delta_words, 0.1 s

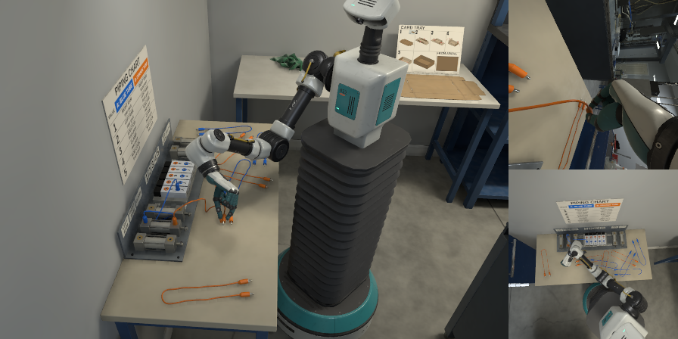R -82 875 884, -12 74 -67, 99 1 -17, 0, tips 15 37 124, 18 59 126, 6 45 62, -10 42 56, -22 42 51. Base. Camera 1864, 1 61 79, 100 -2 0

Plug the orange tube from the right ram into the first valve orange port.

R left 29 up 24 away 27 tipaway 9 cw 20 tipright 3 close 1t504525489i503475488m500500500r500500500l500500500 B500500500
